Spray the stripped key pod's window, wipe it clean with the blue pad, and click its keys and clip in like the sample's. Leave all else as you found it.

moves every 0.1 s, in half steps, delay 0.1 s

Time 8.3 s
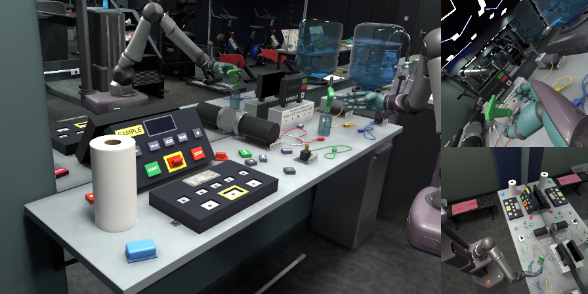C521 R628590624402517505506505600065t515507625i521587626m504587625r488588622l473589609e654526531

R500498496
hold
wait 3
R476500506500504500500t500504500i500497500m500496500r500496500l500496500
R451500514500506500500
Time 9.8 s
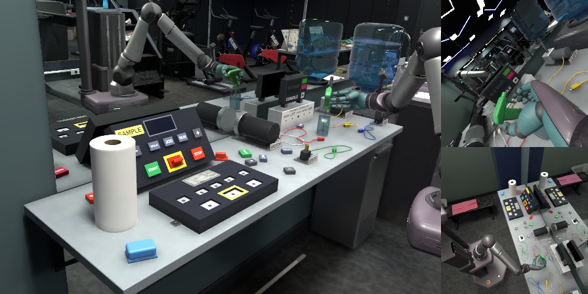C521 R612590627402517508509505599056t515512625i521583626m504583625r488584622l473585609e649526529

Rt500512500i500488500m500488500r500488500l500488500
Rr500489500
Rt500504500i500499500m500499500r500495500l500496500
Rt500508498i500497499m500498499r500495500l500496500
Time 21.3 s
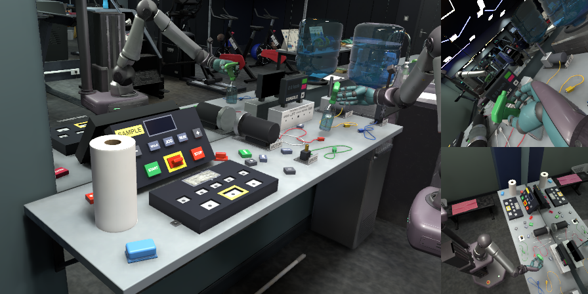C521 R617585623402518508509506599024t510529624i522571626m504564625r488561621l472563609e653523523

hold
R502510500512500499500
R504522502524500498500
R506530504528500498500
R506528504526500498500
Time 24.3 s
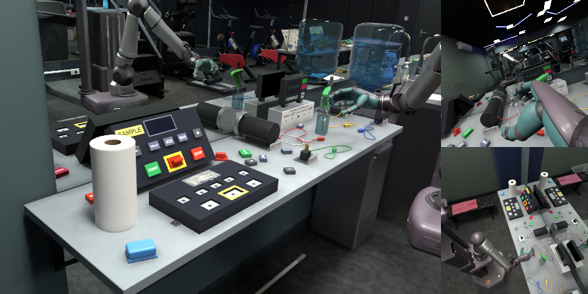C521 R606587588411543483465463586072t515503624i521590625m504591625r487591622l473589609e656519513

R399498389530462476500
R399500389530462476500
R399500389530462476500
R401500387528462476500
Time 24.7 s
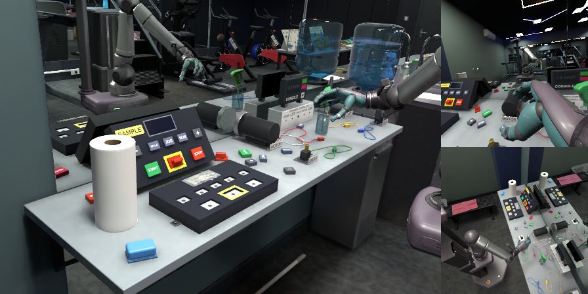C521 R590588570423558473443456569072t515503624i521590625m504591625r487591622l473589609e660517502

R405502383528464476500
R409504381528464476500
R412506376528464478500
R416508374526466478500
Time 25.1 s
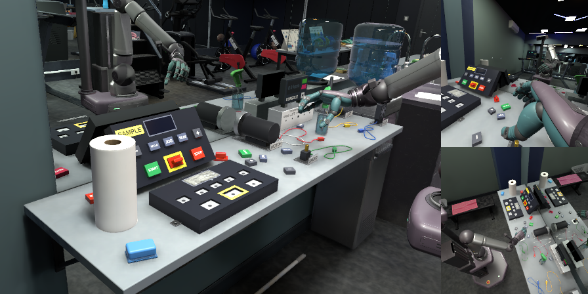C521 R574589551438573469424456548072t515503624i521590625m504591625r487591622l473589609e664516495

R422510372526466478500
R426512369525468480500
R432516367525468480500
R437518364523470480500
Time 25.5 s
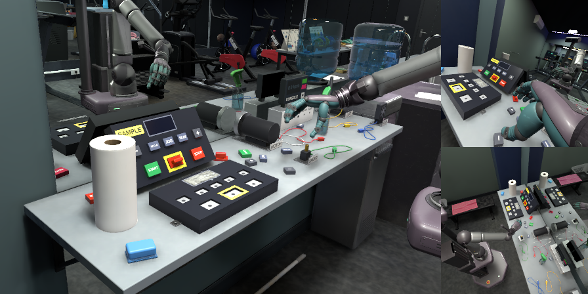C521 R562591531454584470412461527072t515503624i521590625m504591625r487591622l473589609e667516492

R443518362523470482500
R447518360523472482500
R451520357523472482500
R453522357521472482500
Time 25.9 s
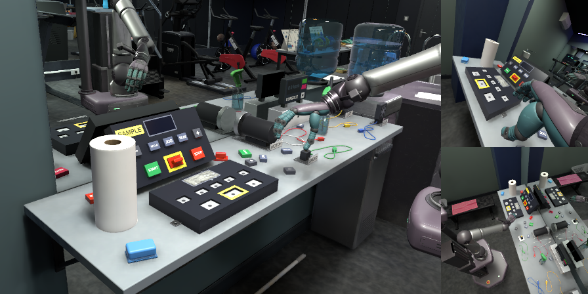C521 R553595509468592475405469507072t515503624i521590625m504591625r487591622l473589609e667516492

R455522357521472484500
R455522357521474484500
R455522357521474484500
R455524355521474484500
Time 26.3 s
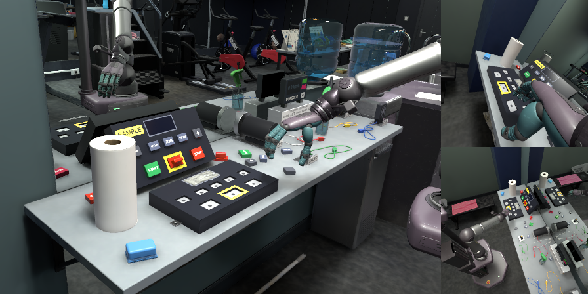C521 R546599486481597483403479489072t515503624i521590625m504591625r487591622l473589609e662516493

R455524357521472484500
R455524357521472482500e413516463
R458522365519474485500
R462520377517478485500
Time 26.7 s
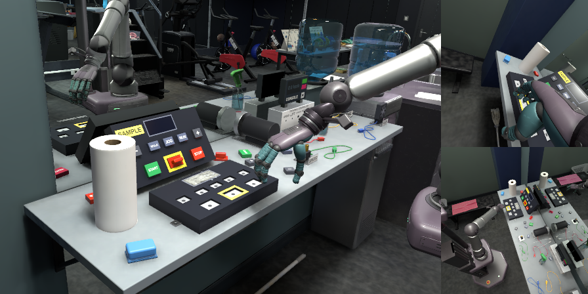C521 R539604463493599492404491472072t515503624i521590625m504591625r487591622l473589609e649518491

R472516402515482489500
R481512431512488493500
R491506461
hold
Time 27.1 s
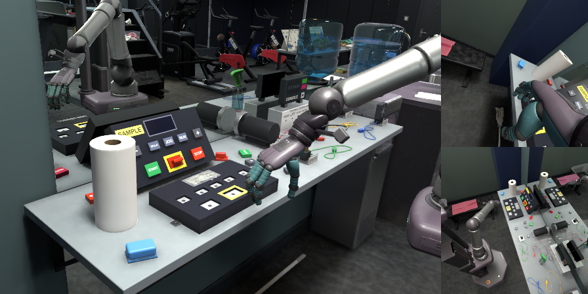C521 R534606448499600499407499463072t515503624i521590625m504591625r487591622l473589609e638521484

R502498494500498500500
hold
R502498500
hold
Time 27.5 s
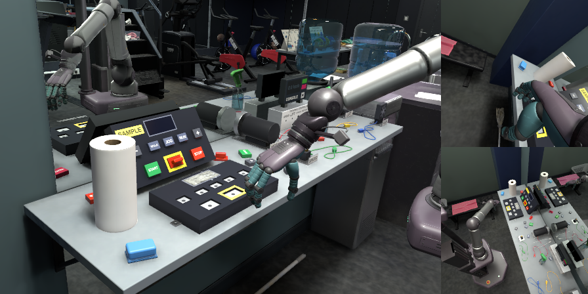C521 R534607446500600500408500462072t515503624i521590625m504591625r487591622l473589609e637522483

hold
hold
R502498504
hold
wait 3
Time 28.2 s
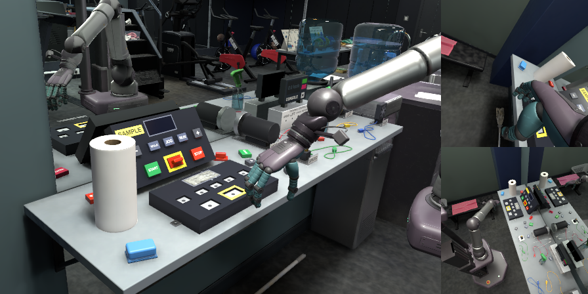C521 R533607446500600500408500462072t515503624i521590625m504591625r487591622l473589609e637522483

B502502500
B506509500
B513520500
B520530500
B526539500
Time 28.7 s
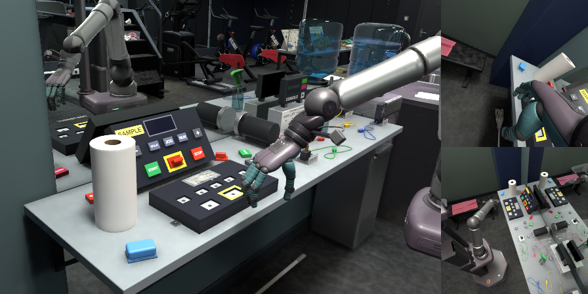C521 R530606445500600500408500462072t515503624i521590625m504591625r487591622l473589609e633522481

R500500500 B531545500
B534551501
B536554501
B537554500
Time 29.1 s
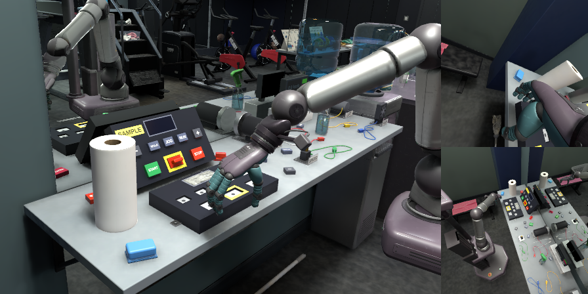C521 R512607437500600500408500462072t515503624i521590625m504591625r487591622l473589609e612522472

B536553500
B533550500
B530545500
B526538500
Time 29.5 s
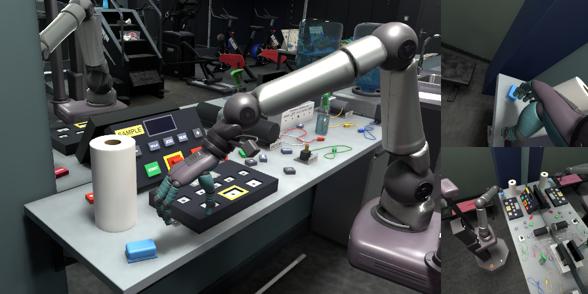C521 R484607424500600500408500461072t515503624i521590625m504591625r487591622l473589609e587522461

B520529501
B513520500
B506509500
hold
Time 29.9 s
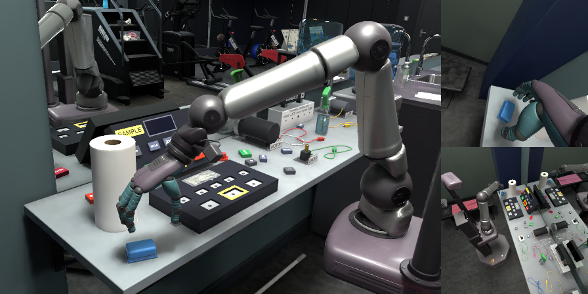C521 R469607417500600500408500461072t515503624i521590625m504591625r487591622l473589609e573522454

hold
hold
hold
hold
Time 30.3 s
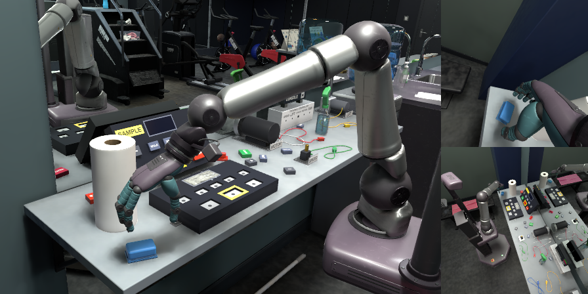C521 R469606417500600500408500461072t515503624i521590625m504591625r487591622l473589609e572522454

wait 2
Rt500499500i500501500
Rt500495501i501506501m500503501r500491499l500502500
Rt500490500i501509501m501509501r500469488l502479501
Rt501487499i502509500m502513500r502453465l506453485
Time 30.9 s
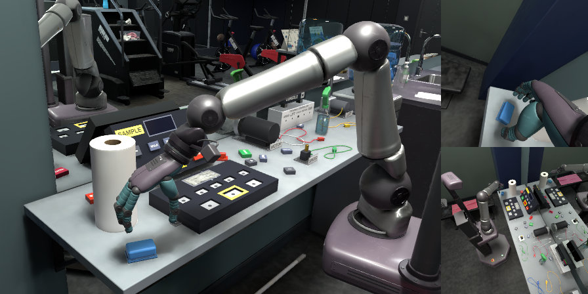C521 R469607417500600500408500461076t515502624i521593625m504591625r487589622l473589609e572522454

Rt501490498i502509498m502512499r503461453l506452462
Rr502481459l504474451
Rl501496469
Rm500501500l499503488
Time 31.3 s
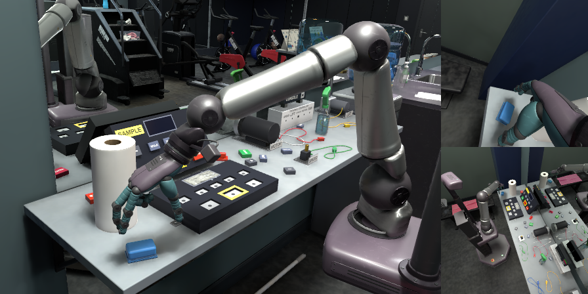C521 R469607417500600500408500461096t515489623i524605625m506605625r490540575l479537574e572522454

Rr500501497l500501497
Rr500500498l500501497
R496508502t500516501i500486501m500489500r500500499l501500497
R483532509t500518501i500484501m500487500
R471556514t500516501i500486500m500487500
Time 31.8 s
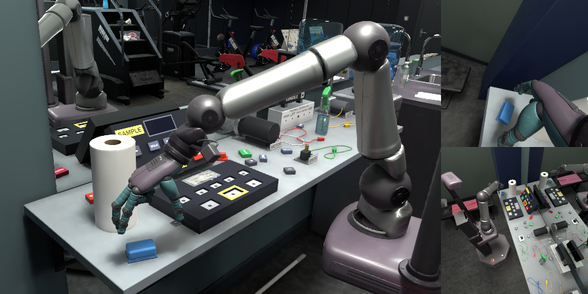C521 R469607417500600500408500461096t515491623i524602625m506604625r490540566l479540560e572522454

R467574517t499513500i500488500m500487500
R473574514t499508500i500494500m500488500
R487562509t500506500i500494500m500489500
R496544504i500496500m500495500
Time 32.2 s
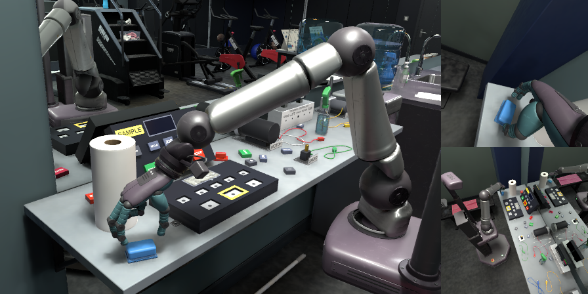C521 R464617419500600500408500461059t515511624i524584625m506586625r490540566l479539559e564525454

Rt500502500i500498500m500499500
Rt500507500i500497500m500499500r500501498l500500499
Rt500512499i499495500m500496499r500500497l500500497
Rm500495499
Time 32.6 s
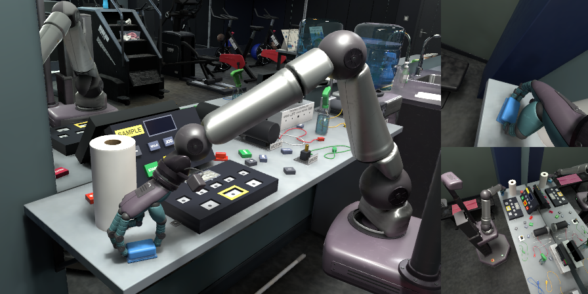C521 R463622420500600500408500461054t515513624i524581625m506582625r490540566l479539559e561527454

Ri499494500r500500497l501500497
Rt501509500i500495500r500500497
Rt501507500i500496500m500496500l501501498
R502502502t501506500m500498500r500500497l500500498
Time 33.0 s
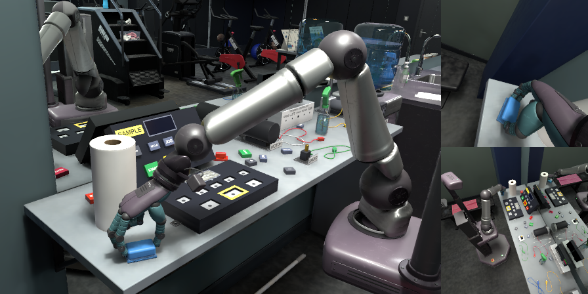C521 R463622420500600500408500461052t515514624i524581625m506581625r490540562l479540556e561527454

Rt501505500i500497500l500500498
Rm500499500r500501498l500501498
Rt500504500i500498500r500502500l500501500
hold
Rt500505500m500498500
R502500500t500507499i499497499m500497499
R504478502500502500500r500500499
R508448503500504500500l500500499
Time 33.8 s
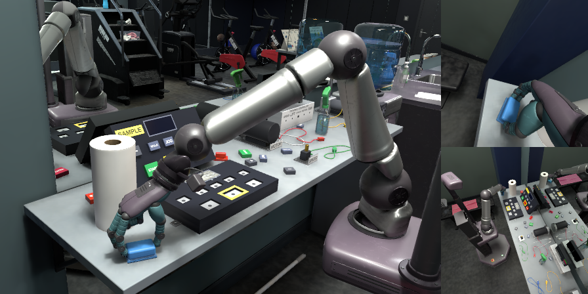C521 R463622420500600500408500461053t515513625i524581625m506581625r490541560l478541554e561527454

R529424518500514500500t500506500
R557414538500528500500t500504500i500498500m500499500
R579428566500546500500i500497501r500500501l501500501
R589444591500558500500t500495500i500501501m500501501r500499504l500499503
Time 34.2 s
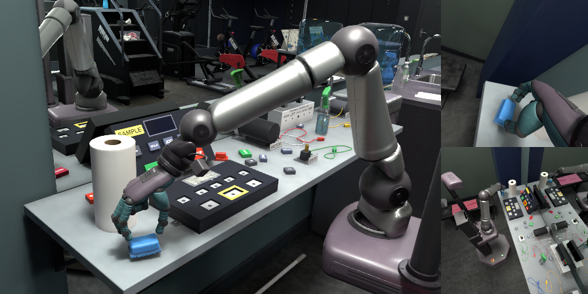C521 R466613422500600500405500467046t515518624i523579625m506579624r490541559l478541553e569523454

R583462614500562500500t500495500
R560478598500550500500
R533490564r500500502l500500502
Rr500500502
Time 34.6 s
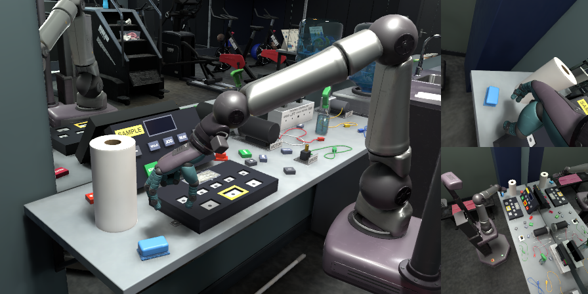C521 R478606435500600500400500495051t515514624i523580626m506580625r490540562l478540556e586518455

Rr500500502
Rr500500502l501500502
Rr500500502
R493500486500490500500t500490500i500511500m500510500
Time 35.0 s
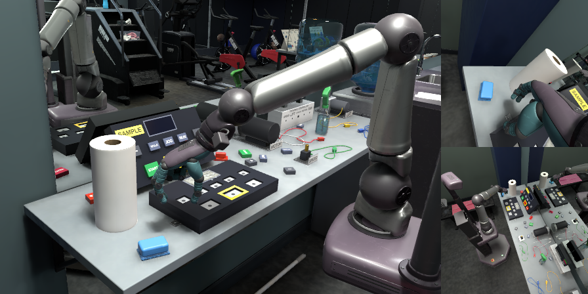C521 R480606441500600500400500504052t515513624i523580626m506580625r490540565l478540558e588517455

R477504464500472500500l500499501
R459510439500454500500
R448516422500440500500
R448518422498440500500
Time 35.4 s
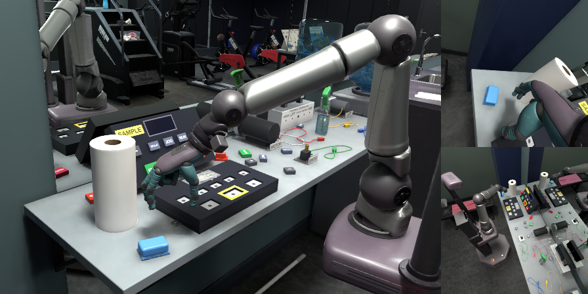C521 R477606436500600500400500492070t515504624i523590626m506590625r490540566l479539560e584518455

R455522435498446500500t500499500
R470522454498460502500
R484522475498476502500
R495518488
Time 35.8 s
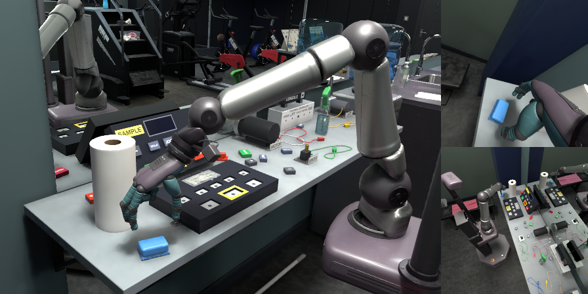C521 R469610424500600500408501460073t515503624i523591626m506590625r490540566l478539560e572521456

hold
hold
hold
hold
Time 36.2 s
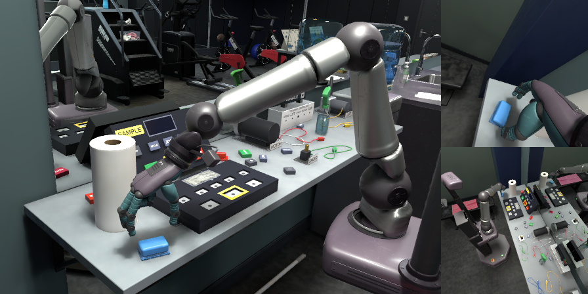C521 R469612423500600500409500458073t515503624i523591626m506590625r490540566l478539560e570522457

R504522498500498500500t500501500i500501500
R504542496t500506500i500499500m500498500r500500499l500500499
R504556494t500502500i500498500r499500500l501500500
R502550494t500504500m500497500
R502536496t500499500m500499500
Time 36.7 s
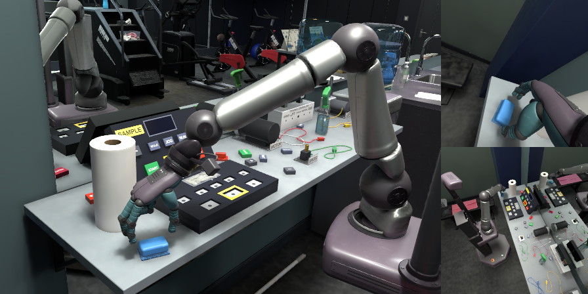C521 R469618423500600500410500457068t515506624i523590626m506589625r490540566l479539559e567523457

R502524500m500501500
Rm500501500
Rr501500500
hold
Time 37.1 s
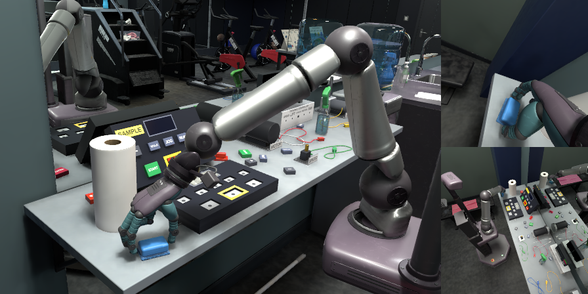C521 R469622422500600500410500457068t515506624i523589626m506588625r490540566l479539560e565524457

R502500500t500505500i500496500m500495500
Ri500491500
Rt500505500i500496500m500495500
Rt500505500i500496500m500495500
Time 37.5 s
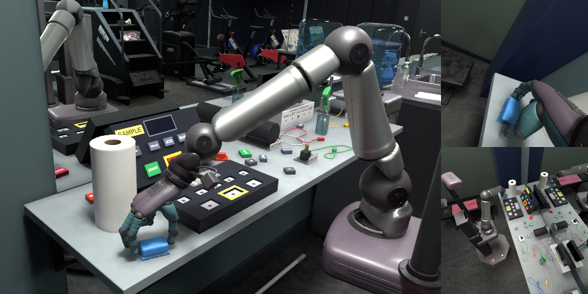C521 R469623422500600500410500457061t515509624i523585626m506585625r491540566l479539560e565525457

Rt500502500i500499500m500499500
Rt500506500i500497500m500497500r499500498l500500499
Rt501511499i500495499m500496499r500500497l500500497
Rm500495499
Rt501512499i500493500m500493499r500500497l501500497
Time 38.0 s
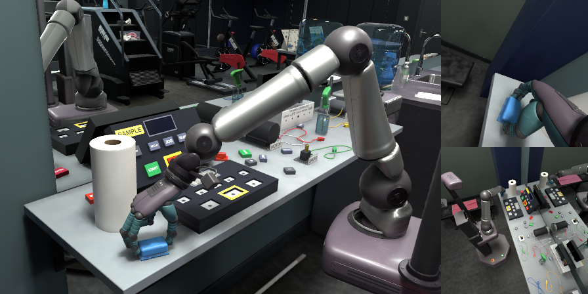C521 R469623422500600500410500457054t515512624i523582626m506582626r490540565l479539558e565525457

Ri500493500r500500497l501501497
Rt500511499
Rr500500497l500500498
Rt500510499i499495499m500495499l500500498
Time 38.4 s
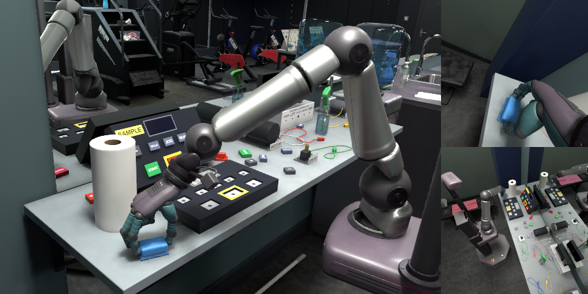C521 R469623422500600500410500457053t515513624i524581626m506581625r490540561l479540555e565525457

Rt500509499r500501497l500500498
Rl500501498
Rt500509499i500496500m500496499
Rr499501499l500501499
Rl500501499
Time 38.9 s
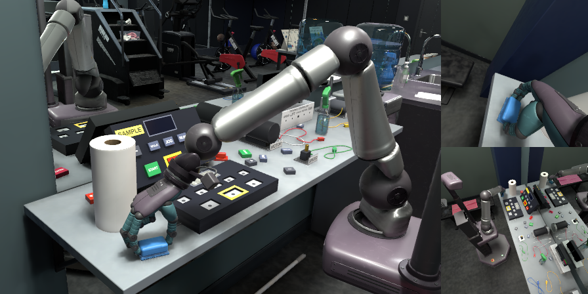C521 R469623422500600500410500457054t515512624i523581625m506581625r491541558l479540552e565525457

Rr499501499
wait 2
R504468502
R505442508500502500500
R511422533500516500500
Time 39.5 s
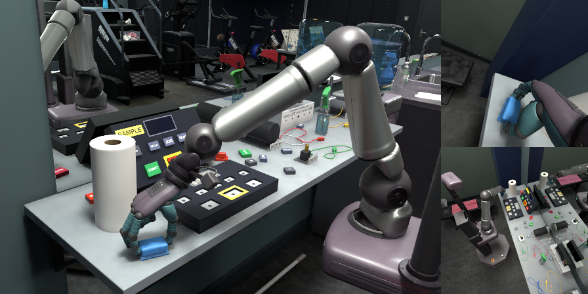C521 R469623422500600500410500457054t515513624i524581625m507581625r490542557l478541551e565524457

R517422563500532500500
R525434592500550500500
R531450614500562500500
R532464628500568500500
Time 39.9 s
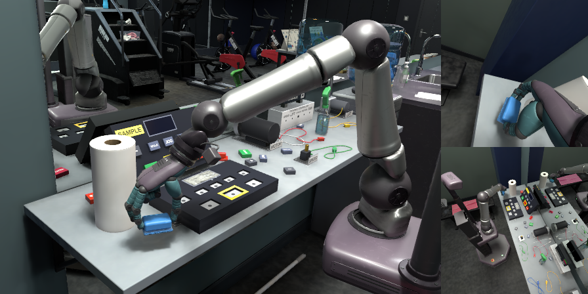C521 R470611430500600500405500470054t515513624i524581625m507581625r490542557l478541551e574521456

R534476634500570500500
R535486638500570500500t501509500i499495500r500501499
R535492638500570500500
R535498640502570500500
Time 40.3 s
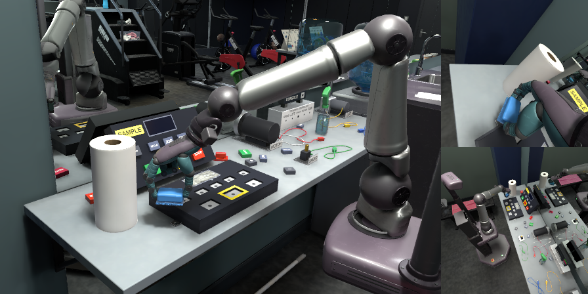C521 R475606451500600499400500508054t515513624i524581625m507581625r490542556l478541551e584518456

R535498638502570500500t501510499m500495499
R534500634502568500500t501511498i500494499
R532504626502564500500
R526512600500554500500t501511499
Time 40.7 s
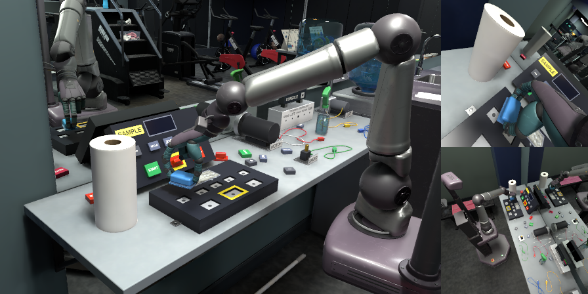C521 R481606473500600499411500545053t515513624i523581626m507581625r490543556l478541551e587517455

R520520573500542500500t501510500i499495500e478506480
R513522543500526500500t501509500e479506482
R508520521502514500500i499496500m500496500
hold
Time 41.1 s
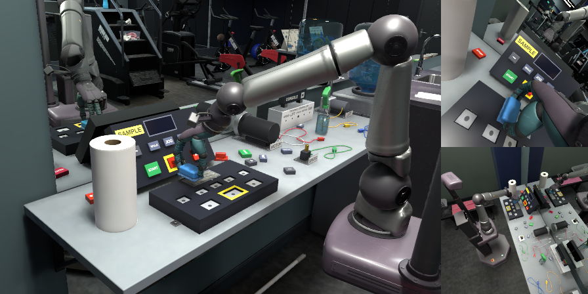C521 R484609487500600499425500566054t516512625i523581625m507581625r490543556l478541551e584518453

Rt501510499i500495500
hold
hold
R498514498t500512499i500494499m499494499
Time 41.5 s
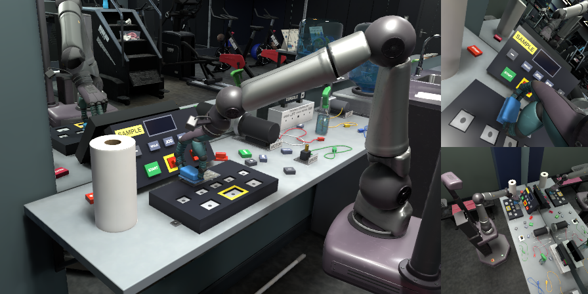C521 R484610488500600500427500568054t516513625i524581626m507581626r490543556l478541551e583518452

R498526500
R513526517
R535514537m500494499
R559504564
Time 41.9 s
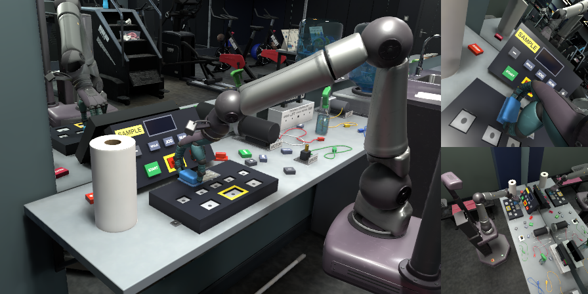C521 R484614488500600500427500568053t516513625i524581625m506581626r490543556l478541551e581519451

R579504582
R587502594
R589502593
R581502582
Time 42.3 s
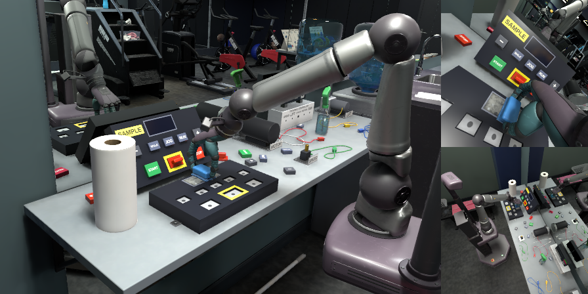C521 R494614499500600500427500568053t516513625i524581625m506581625r490543556l478541551e588517456

R561502562
R526500524t499512499i499493500m500494499
R487498485
R452498448i499493500m500493499
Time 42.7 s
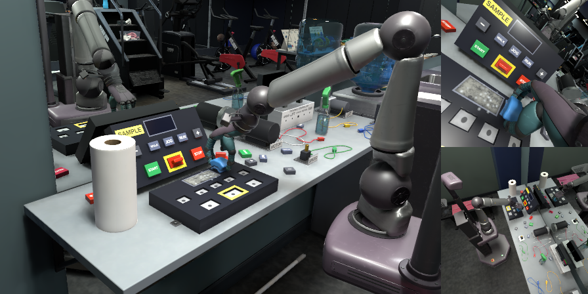C521 R504614510500600500427500568048t515516624i524579625m506579625r490543556l478541551e594516460

R428500421t500508499m500494499
R417498408t501506499i500496499m500497499
R412500402t501504500i500498500m500498500r500500501l500500501
R412498402t500503500i500499500m500499500r500499502l500500502
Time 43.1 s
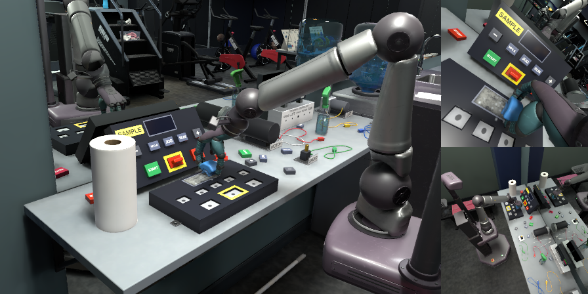C521 R494614500500600500427500568045t515517624i523577625m506577625r490543556l478541551e588517457

R414500404t500503500i500499500m500499500r500499503l501499503
R427498417t500503500r500499504l501499503
R447500440i500499500m500499500l501499503
R487500481t501505499i500498499m500498499r500499503
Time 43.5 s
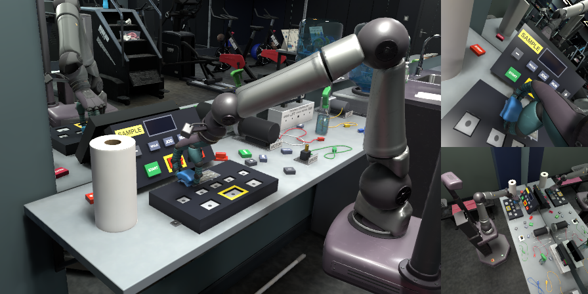C521 R480614484500600500427500568049t515514625i524578626m506579626r490541559l479541554e578520450

R524500524t501508499i500496500m500496500r500500501
R561498564t501513498i499494499m500494499r500501498l500500499
R583498590i499493500r500500497l500500498
R596498601r500500497
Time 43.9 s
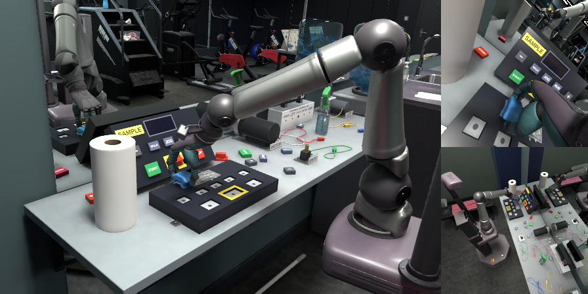C521 R481614485500600500427500568048t515515624i524578625m506578626r490541561l479540555e579520451

R598498601t500507499i500496500m500496499r500500499
R585498588t500501500i500499500m500499500r500501501
R565498567t500497500i500502499m500502500r500500501l500500501
R541498543t500497500i500503499m500503500r500500501
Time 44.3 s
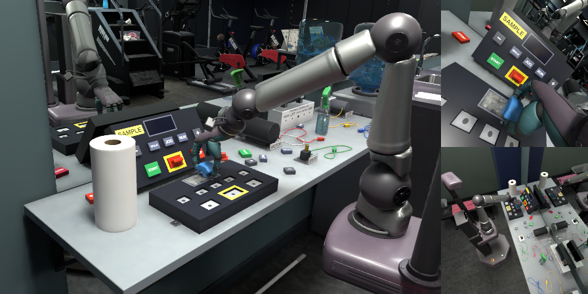C521 R496614501500600500427500568045t515517624i524577626m506577625r490541559l478540554e589517458

R524496524i500501500
R513496511
hold
Rt501503500m500498500
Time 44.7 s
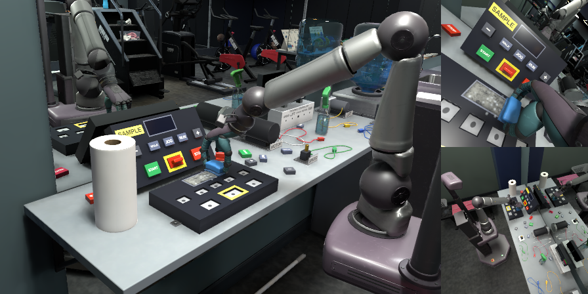C521 R501614506500600500427500568055t515511624i524581625m506581626r490541560l478540554e593516459

R502498502t500506500m500498499r500499506l501499505
Rt500510500i500496500m500496499r500499504l501499503
Rt500513499i499494500m500494499r500500499l501501499
R500500500t501513499r500500497l501500497
